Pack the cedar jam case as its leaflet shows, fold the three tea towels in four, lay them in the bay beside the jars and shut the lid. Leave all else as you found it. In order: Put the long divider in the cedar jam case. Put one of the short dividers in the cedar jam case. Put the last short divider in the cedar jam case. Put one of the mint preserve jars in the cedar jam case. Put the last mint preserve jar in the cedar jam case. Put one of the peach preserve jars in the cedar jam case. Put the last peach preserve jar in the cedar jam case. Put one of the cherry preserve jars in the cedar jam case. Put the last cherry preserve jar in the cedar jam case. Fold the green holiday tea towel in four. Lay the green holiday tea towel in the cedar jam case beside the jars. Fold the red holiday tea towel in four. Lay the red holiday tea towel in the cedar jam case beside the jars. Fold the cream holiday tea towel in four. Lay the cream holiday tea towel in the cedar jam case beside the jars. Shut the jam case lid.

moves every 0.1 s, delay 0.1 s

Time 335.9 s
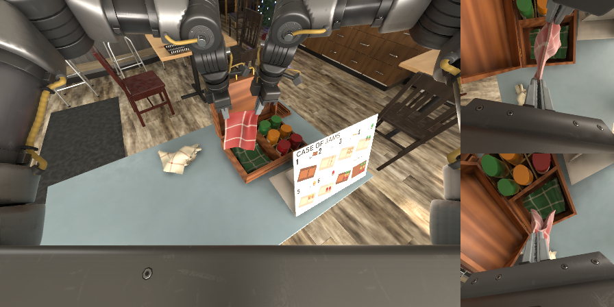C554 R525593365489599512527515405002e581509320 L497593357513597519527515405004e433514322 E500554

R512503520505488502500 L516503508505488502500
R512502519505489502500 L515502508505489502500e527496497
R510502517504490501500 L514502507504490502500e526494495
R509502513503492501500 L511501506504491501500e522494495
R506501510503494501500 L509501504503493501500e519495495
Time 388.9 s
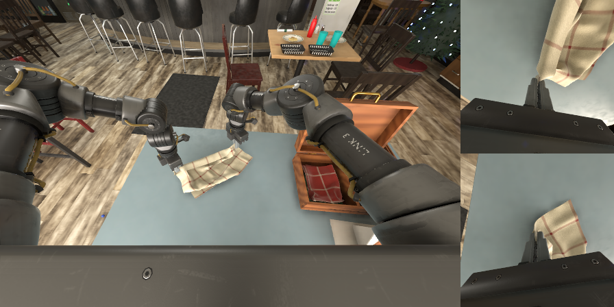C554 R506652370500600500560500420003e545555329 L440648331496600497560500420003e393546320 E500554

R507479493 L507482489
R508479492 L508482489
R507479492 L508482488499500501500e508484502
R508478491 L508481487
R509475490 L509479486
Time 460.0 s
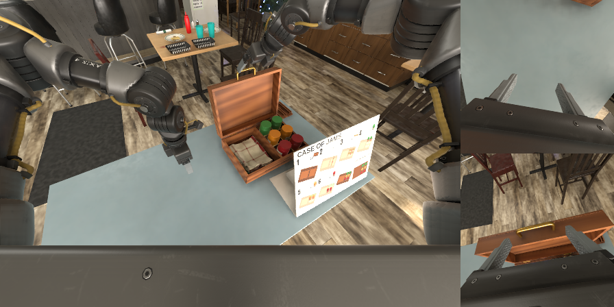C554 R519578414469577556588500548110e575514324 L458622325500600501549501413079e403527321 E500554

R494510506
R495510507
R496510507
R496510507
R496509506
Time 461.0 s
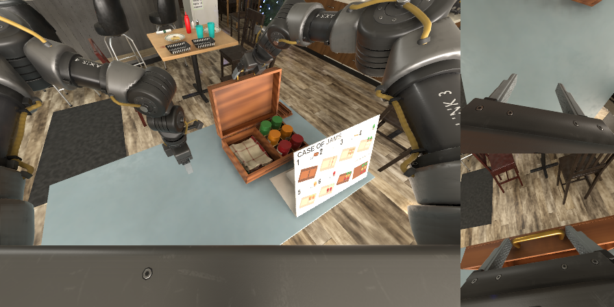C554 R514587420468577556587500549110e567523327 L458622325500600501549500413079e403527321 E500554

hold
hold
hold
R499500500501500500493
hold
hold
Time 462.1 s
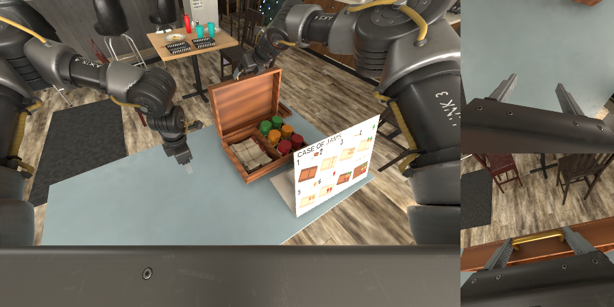C554 R514587421469577556587500549099e567523327 L458622325500600500549500413079e403527321 E500554

R500499499500499501504
hold
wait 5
R500499498
hold
hold
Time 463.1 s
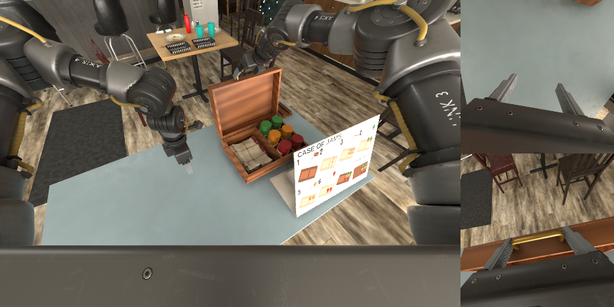C554 R514587420469576556587500549099e567523327 L458622325500600500549500413079e403527321 E500554

hold
R501498496499499500500
R503497493497499499500
R505495489496500498500
R507495487495500498500
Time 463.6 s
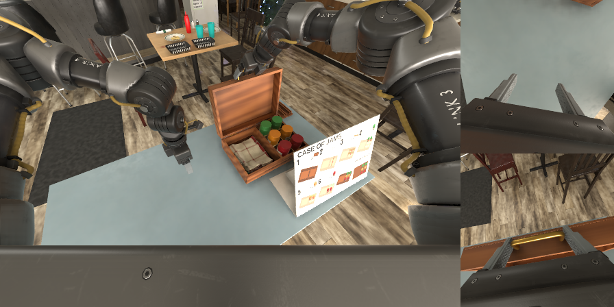C554 R515587418470579554587500549099e567521326 L458622325500600500549500413079e403527321 E500554

R508495485495500498500
R508495483494500497500
R509495482493500497500
R509495482493499497500
R509496481494499497500
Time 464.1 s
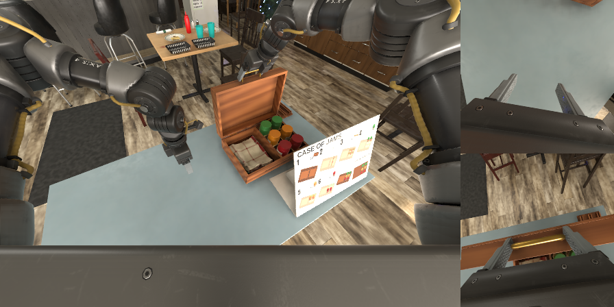C554 R520585410474585545587500549099e569516324 L458622325500600500549500413079e403527321 E500554

R509496481494500496500
R510496481493500496500
R510497481493500496500
R510497481494500497500
R510498481494500497500
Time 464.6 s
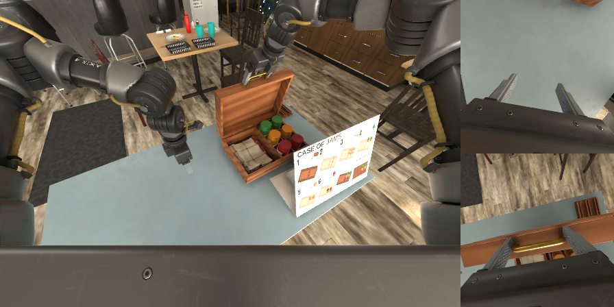C554 R526584400480592535587500549099e572511322 L458622325500600500549500413079e403527321 E500554

R510496480494500497500
R510497480494499497500
R510497480494499496500e505496497
R510498480494499496500e503497498
R510499480494500497504e504496498
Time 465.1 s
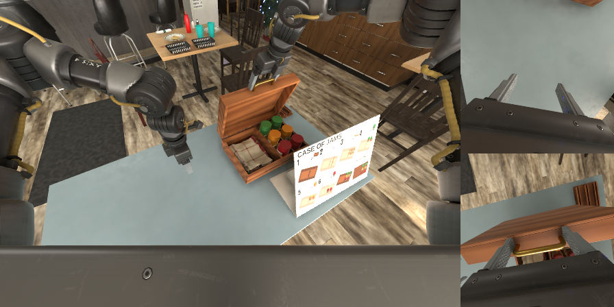C554 R530584392485595526587500550093e574508320 L458622325500600500549500413079e403527321 E500554

R510505482494500497504e503496498
R506505489
R502504496498500499493
hold
R500500500500500500493
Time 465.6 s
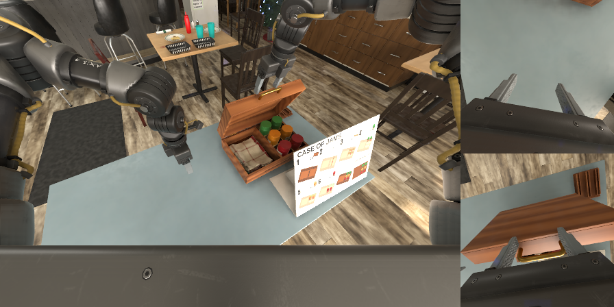C554 R533585387488597521587501549080e575507320 L458622325500600500549500413079e403527321 E500554

hold
R500499500500500500493
R500500500
R500500500500500500493
hold
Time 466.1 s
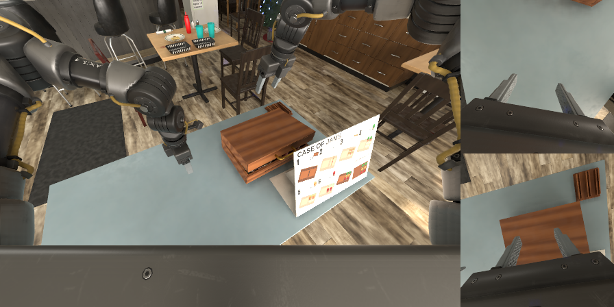C554 R533585388488597521587501549059e575507320 L458622325500600501549500413079e403527321 E500554

R500500500500500500493
hold
R500500499500500500493
hold
R500499500500500500493
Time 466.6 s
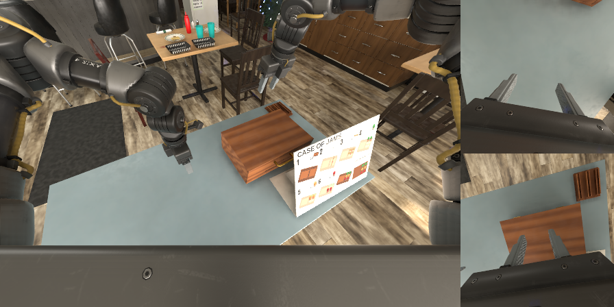C554 R533585387488597521587501549045e575507320 L458622325500600501549501413079e403527321 E500554

hold
R500500500500500500493
hold
R500500500500500500493
hold
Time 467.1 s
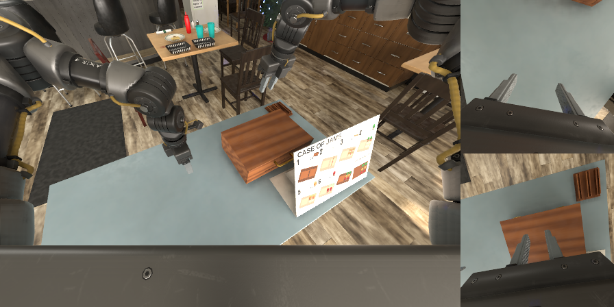C554 R533585388488597521587501549024e575507320 L458622325500600501549501413079e403527321 E500554

R500500500500500500493
hold
R500500499500500500493
hold
R500499500500500500497
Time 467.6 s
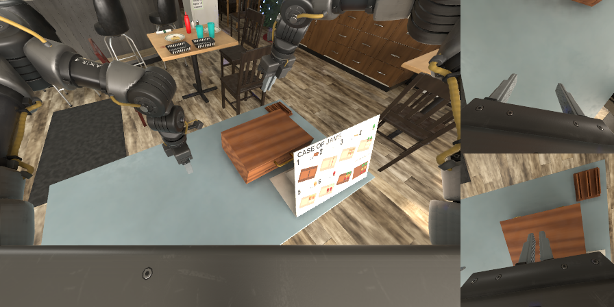C554 R533585387488597521587501549010e575507320 L458622325500600501549500413079e403527321 E500554

hold
R500500500
R501500498
R503498497500501500506
R508496494499501500500
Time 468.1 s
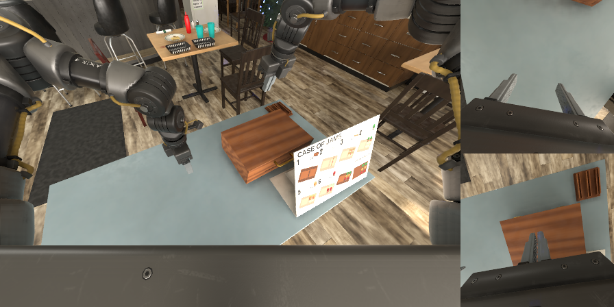C554 R533585387488597521587501549004e576507320 L458622325500600501549500413079e403527321 E500554

R512494490498502500518
R516492486498502499500
R519490483498503499512
R521489481497503499500
R521488480497504499512
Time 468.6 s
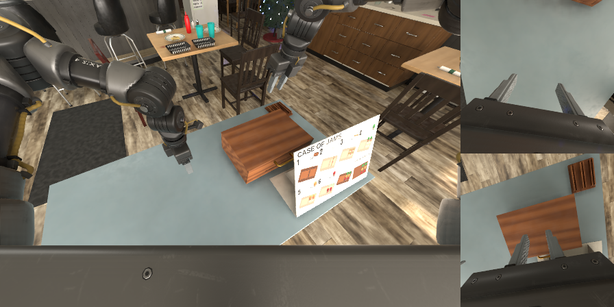C554 R542581380490598518589501545034e584502316 L458622325500600501549500413079e403527321 E500554

R522489480496504499500
R522489481496503499512
R522489481497503499500
R522488480497503499512
R522489480497504499500
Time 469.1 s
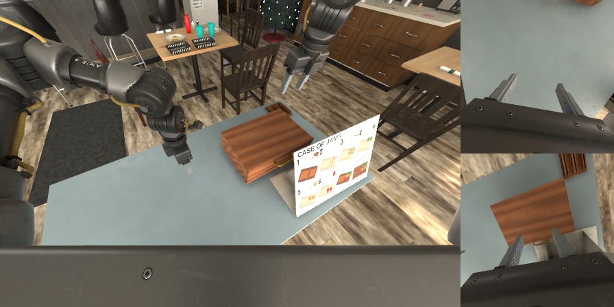C554 R553575370492599513592502540070e594497310 L458622325500600500549500413079e403527321 E500554

R521489481497504498507
R519490483497503498500
R517491485497503499503
R513493489
R509496492
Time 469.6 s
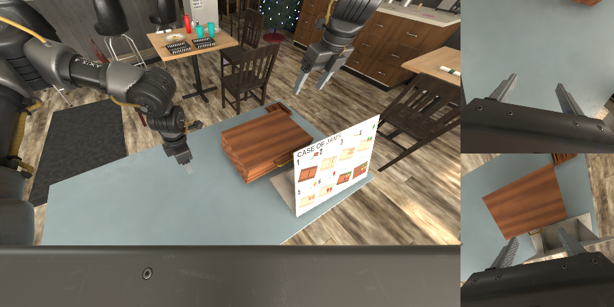C554 R562570362495599510594502534080e601494304 L458622325500600501549500413079e403527321 E500554

R504498495499501499500
R501499498
hold
hold
hold
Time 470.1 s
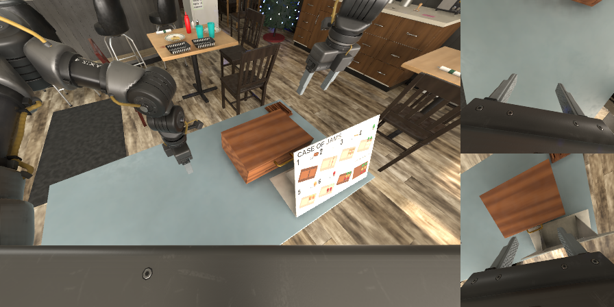C554 R563570361496599509594501533080e602494303 L458622325500600501549500413079e403527321 E500554

hold
hold
hold
R499500501
hold
R500500500
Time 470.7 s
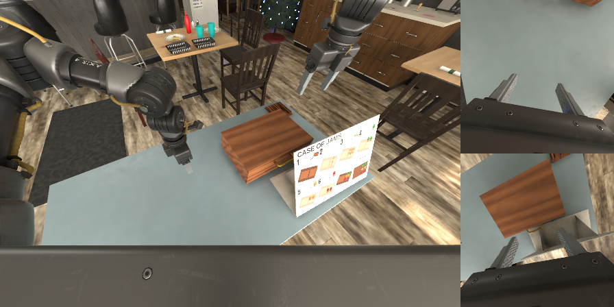C554 R563570361496600509594501533080e601494303 L458622325500600501549500413079e403527321 E500554

hold
hold
hold
hold
hold
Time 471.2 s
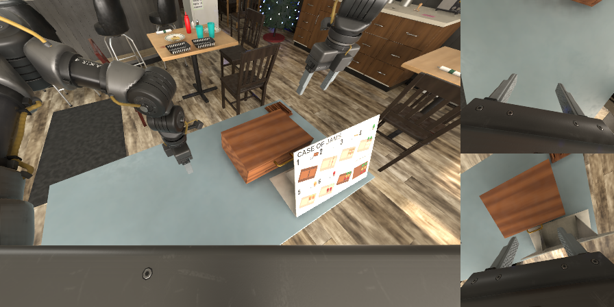C554 R563570361495599509594501533080e601494303 L458622325500600501549501413079e403527321 E500554

hold
hold
hold
hold
hold
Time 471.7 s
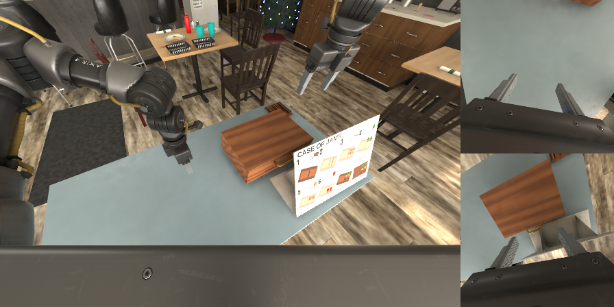C554 R563570361495599509594501533080e601494303 L458622325500600501549500413079e403527321 E500554

done
